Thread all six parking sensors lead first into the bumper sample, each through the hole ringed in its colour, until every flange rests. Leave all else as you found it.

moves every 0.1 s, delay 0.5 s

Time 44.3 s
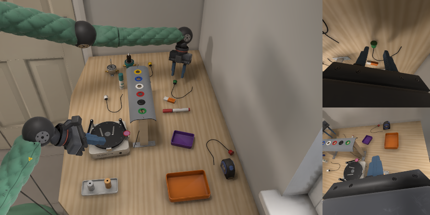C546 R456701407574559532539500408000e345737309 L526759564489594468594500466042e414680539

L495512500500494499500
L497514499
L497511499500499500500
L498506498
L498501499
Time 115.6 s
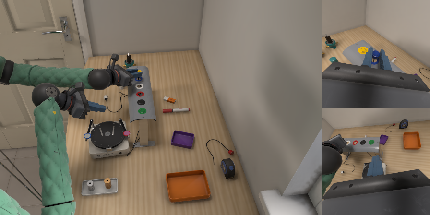C546 R451701445574558532540501408000e430726317 L479716519568534565569501427020e323720521

L499502500499500500500
L499505500
L499507499
L499509499
L499508499
L499506499
L500504499
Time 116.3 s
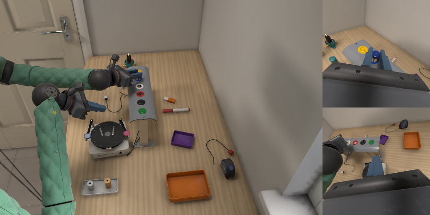C546 R451701445574558532540501408000e431726317 L479717519568535565569500427020e323721521

hold
hold
hold
L499499499500500500512
hold
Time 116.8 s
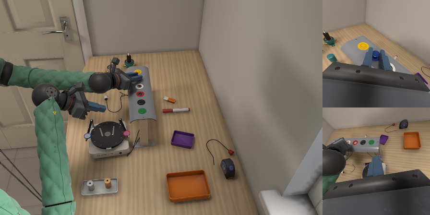C546 R451701445574558532540501408000e431726317 L479722519568535565569500427020e322722519

hold
L499498499
hold
hold
hold
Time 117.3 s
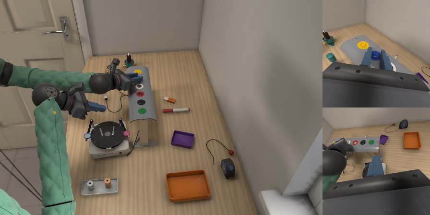C546 R451701445574558532540501408000e431726317 L479723519568535564569500427032e322722519

L497493497500500500504
L493487495499500500509e502498504
L485481495496498500500e497498504
L475479497492496500500e491499502
L468483500487495500500e486501499
L465488504483493501500e483502498
L463491506482492501500e482501498
L463492507482492501500
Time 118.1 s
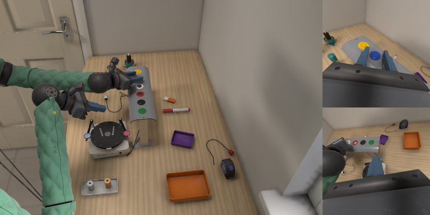C546 R451702445574558532540501408000e431726317 L478721518568535564569500427041e321722520

L463493506482493501500
L463491506482493501500
L464491505482493502500
L464491505482492502500
L464491504482492501500e484501496
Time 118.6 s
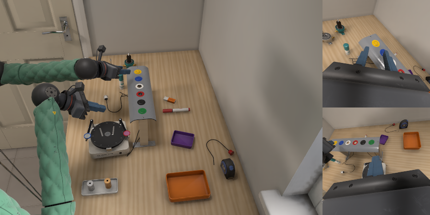C546 R451701445574558533540501408000e431726317 L462713519561551560576484437041e312722520

L463491504482492501500
L463491505482492502500
L466492504482493502500
L470496504482493502500
L474500504482492503500
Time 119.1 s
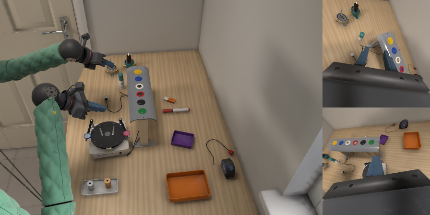C546 R451701445574558533540501408000e431726317 L443710523553571547583468455041e301722518

L481506504482492504500
L486510503482493505500
L491515503482494506500e507502497
L496519503483494506500e502493514
L502524504483495507500e499485528
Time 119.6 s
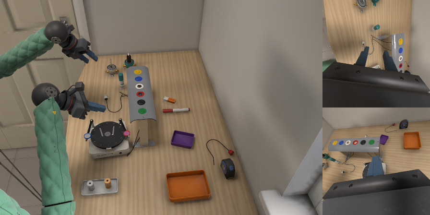C546 R451701445574558533540501408000e431726317 L425706526546585528589459479041e291723513

L507528504483495507500e502482532
L513531504483495508500e507481532
L517535503483496508500e513484528
L519537503482496509500e523494515
L520538503483496509500
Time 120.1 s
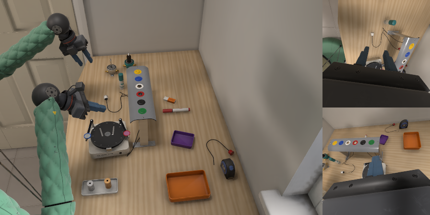C546 R451701445574558532540501408000e431726317 L418713528535594504594465503041e291725511

L519539502484496508500e531508494
L517541502486497506500e523499506
L512542501490497505500e515497507
L506538502495498503500
L502529499498499501500
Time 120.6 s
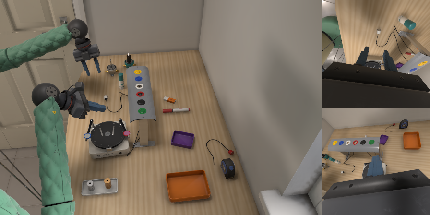C546 R451702445575558532540501408000e431726317 L425731531521595476597483519041e295717524

L500518499
L500508499
hold
hold
hold
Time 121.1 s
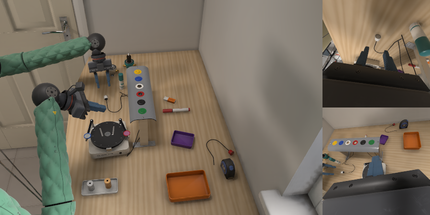C546 R451701445574558532540501408000e431726317 L433753532512589457596500526041e305719524

hold
L499501499500500500496
L499504498
L499510497500499500500
L499514497
L499517497500499500500
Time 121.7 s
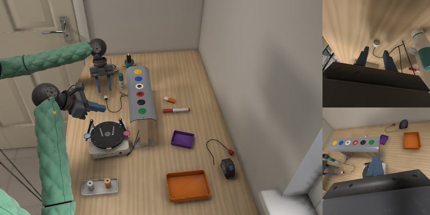C546 R451701445574558532540501408000e431726317 L433759532512589456596500527041e305720523

L500515498
L500512498
L500506499
L499502499
hold
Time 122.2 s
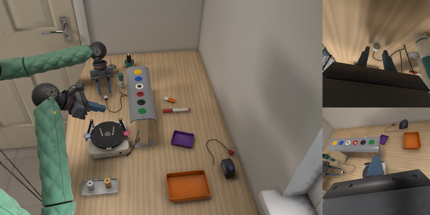C546 R451701445574558532540501408000e431726317 L433764532513589456596500528037e305720521

L499499499500500500462
L500498499
hold
hold
hold
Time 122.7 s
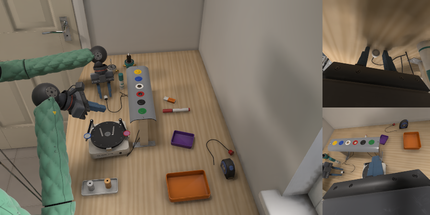C546 R451701445574558532540501408000e431726317 L433769532513589456596500528037e305721520

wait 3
L499496499
L500493499
L500487499
L500481498501500499500
L500473499502501499500
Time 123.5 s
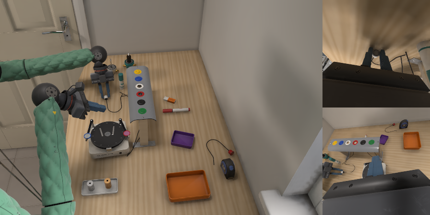C546 R451701445574558532540501408000e431726317 L433769532513589456596500528021e305721520

L501466499504503499500
L502458500507506498500
L503454499510508496500
L505450499512510495500
L505449499514511494500
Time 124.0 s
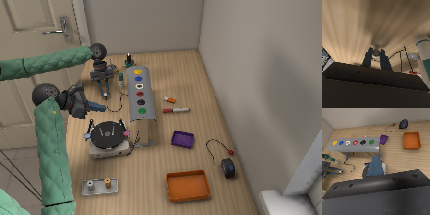C546 R451701445574558532540501408000e431726317 L433763532513589457596499528021e304721521

L505448500515512494500
L506449500515511494500
L506449500514511494500
L506448500514512494500
L506447499515512494500
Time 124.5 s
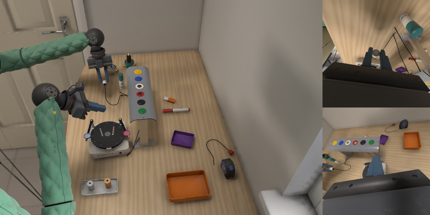C546 R451701445574558532540501408000e431726317 L435741532515594470598489514021e305716528

L507447500515512494500
L507446499515512494500
L507447499515511494500
L507449499515511494500
L509451498515512494500
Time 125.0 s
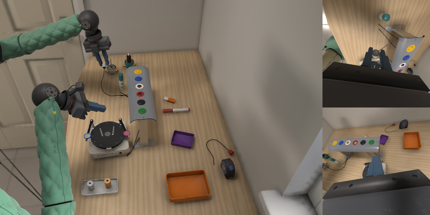C546 R451701445575558532540501408000e431726317 L438714533522597492597478489021e308706540

L511455498515512494500
L513459497515511494500
L514464495515511494500
L516468494515512494500
L518472494515512494500
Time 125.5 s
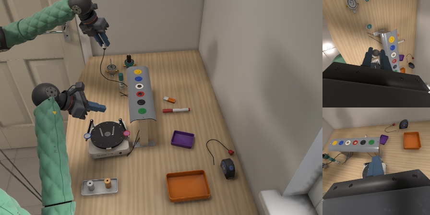C546 R451701445575558532540501408000e431726317 L442688533533593513589474462021e315696550

L520475494515512494500
L521480492515512494500e512489507
L523484491515512493500e511490505
L523488491514511494500
L522490491513510494500
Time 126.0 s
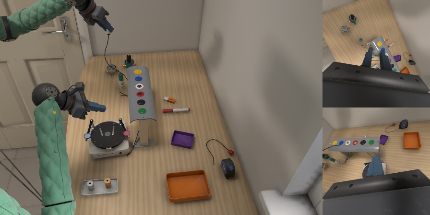C546 R451701445575558532540501408000e431726317 L450669532547583529575479438021e323686557

L520491491512509495500
L517492492510508495500
L513493494508507496500
L509494495506505497500
L506496496504503499500
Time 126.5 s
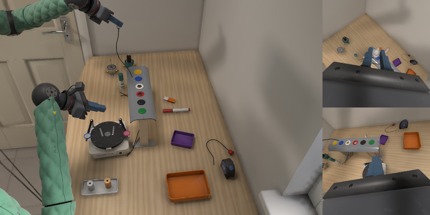C546 R451701445575558532540501408000e430726317 L461661528562569538559490420021e329681561

L503497497502502499500
L501498498
hold
hold
hold
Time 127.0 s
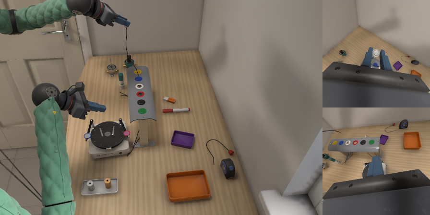C546 R451701445574558532540501408000e430726317 L469658526571558539549499413021e331680561

hold
L500498497
hold
hold
hold
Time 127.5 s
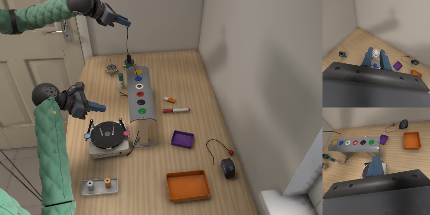C546 R451701445574558532540501408000e430726317 L470658525572557539547499412021e331679561

hold
hold
hold
L500499499
L501500499501502500500
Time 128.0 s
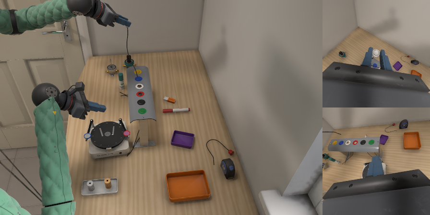C546 R451701445574558532540501408000e430726317 L470658525572557539548499412021e332680561

L503502499501504500500
L506503500500506500500
L509505502500509500500
L511508503500512500500
L513510503500515500500
L515512503500517500500
L516512504500518500500
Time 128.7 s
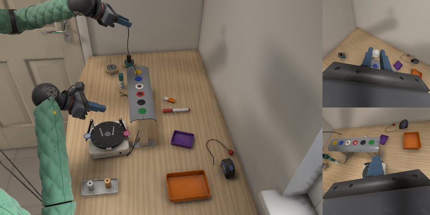C546 R451701445574558532540501408000e430726317 L471659525574557536544500410021e331679561

L516512503500518500500
L514510503500516500500
L511508502500514500500e499490506
L508506502500511500500e500490506
L506504501500508500500
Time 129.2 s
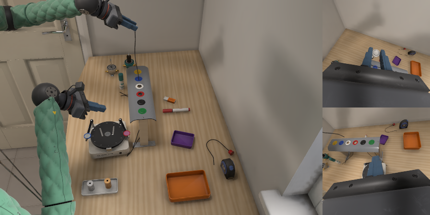C546 R451701445574558532540501408000e430726317 L478665528580558517521500402021e326676564

L503503500500505500500
L502501499500503500500
hold
hold
hold
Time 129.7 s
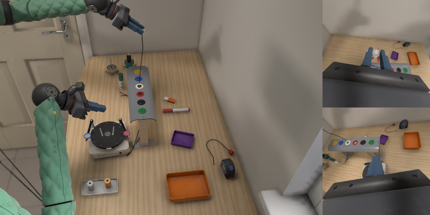C546 R451702445574558532540501408000e430726317 L484670530581558497496500400021e323671567

hold
hold
hold
L500500499
L500503500
L501506500
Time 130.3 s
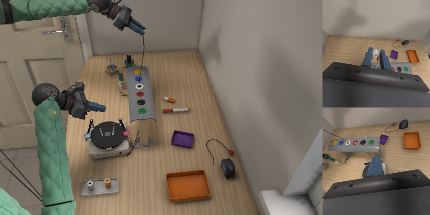C546 R451701445574558532540501408000e430726317 L485671530581558494492500400021e323670568

L500507499
L500507496
L499507494
L499507491
L498507490
L498505488
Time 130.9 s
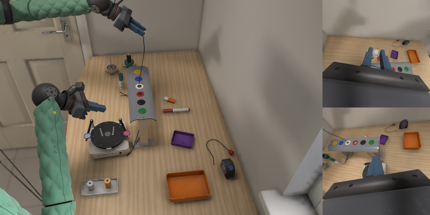C546 R451701445574558532540501408000e430726317 L486673531581558494492500400021e323671567

L498504487
L499502489
L499500491
hold
hold
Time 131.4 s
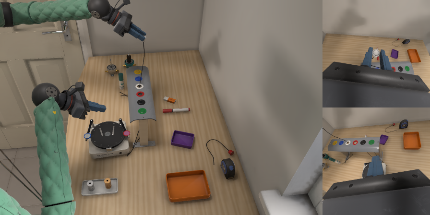C546 R451701445574558532540501408000e430726317 L485678528581558494492500400021e323673566

hold
hold
L499499494
L499500489
L498500481
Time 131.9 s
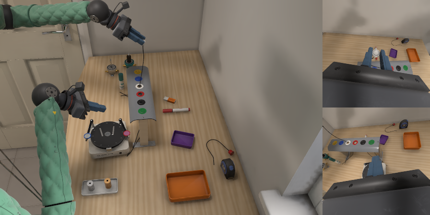C546 R451701445574558532540501408000e430726317 L485679524581558494492500400021e323675565

L497500474
L497501470
L497502468
L497502465
L496505465
L496512468
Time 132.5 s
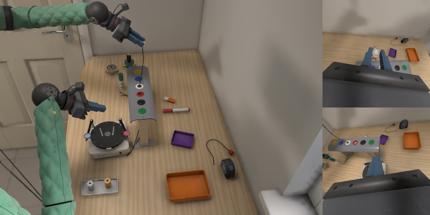C546 R451701445574558532540501408000e430726317 L484680520581558494492500400021e324677564

L496521474
L496529486
L497531500
L497534507e488505497
L498535508
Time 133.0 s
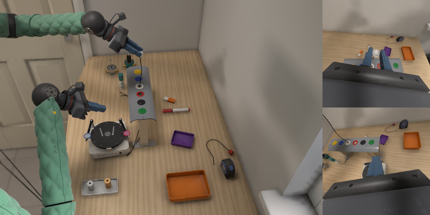C546 R451701445574558532540501408000e430726317 L483682504581558494492500400021e328684558

L499534508
L499533508
L499531507
L499525506
L499518504501500500500
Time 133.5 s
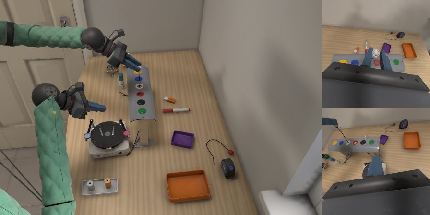C546 R451701445574558532540501408000e430726317 L481697499581558494492500400021e324691554

L498511502
L499504500
hold
hold
hold
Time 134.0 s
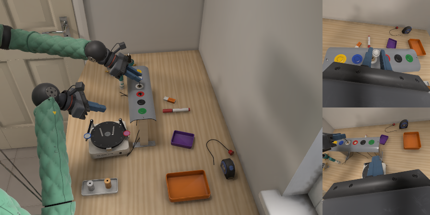C546 R451701445574558532540501408000e430726317 L481714504581558494492500400021e319694552

hold
hold
hold
hold
hold
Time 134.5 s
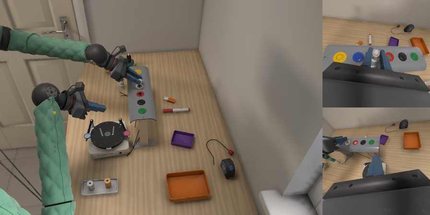C546 R451701445574558532540501408000e430726317 L481717505581558494492501400021e318695551

hold
hold
hold
hold
hold
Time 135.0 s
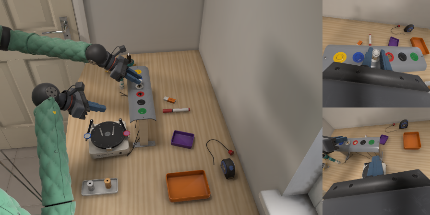C546 R451701445574558532540501408000e430726317 L481717505581558494492501400021e318695551

hold
hold
hold
L500500499
L500502498
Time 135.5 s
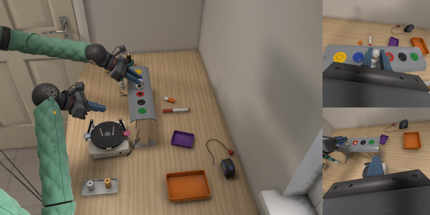C546 R451701445574558532540501408000e430726317 L481717505581558494492501400021e318695551

L500505498
L500507498499500500500
L500508498
L499508498
L499506498
L499505499
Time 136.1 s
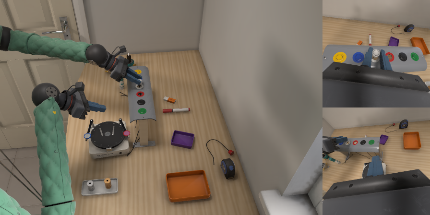C546 R451701445574558532540501408000e430726317 L481718505581558494492501400021e318695551

L501504499
hold
hold
hold
L501498499501500499512
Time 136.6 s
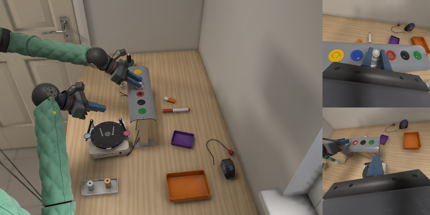C546 R451701445574558532540501408000e430726317 L481722505581558493492500400021e317696550

hold
hold
hold
hold
hold
hold
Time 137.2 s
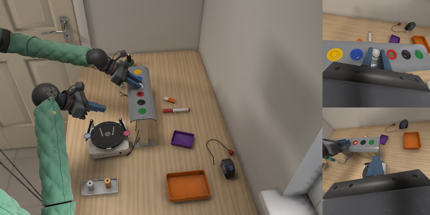C546 R451701445574558532540501408000e431726317 L481723505581558493492500400021e317697549

R506499498500502500500 L499492499500500500504
R514500498500504501510 L498485500
R528502498501507502508 L490477507
R541503497502510502510e508497505 L481475514500501500493
R550503496503512502500e510496507 L472478522
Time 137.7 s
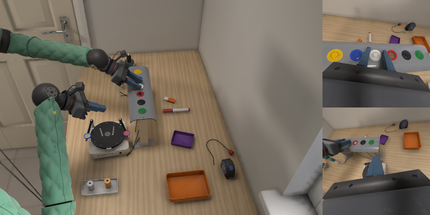C546 R451701445574558532540501408000e430726317 L481723505581558494492500400033e317697549

R552503496503513502506e510497510 L467484525500502500492
R553504496503514503500e509498513 L465487527500502500500
R555504496503514503505e510497516 L465487529500502501493
R556504496503514503500e511497518 L465487528500502501500
R555504496503514502504e511497520 L466487527500502500494
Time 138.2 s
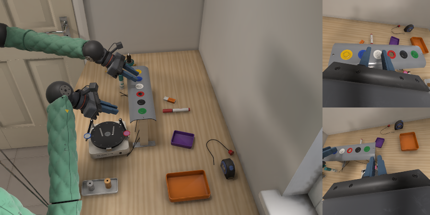C546 R465703444576560525528503404010e432726318 L476714509581558493492500400030e314692554

R554504496502514502500e512496523 L465487527500502500500
R554504496502514503505e512495524 L465487528500502500497
R554504496503514503500e513494526 L465487528
R554504496503514502505e514493527 L468489525500501500495
R553504496503514502500e515493528 L475491518500501501500
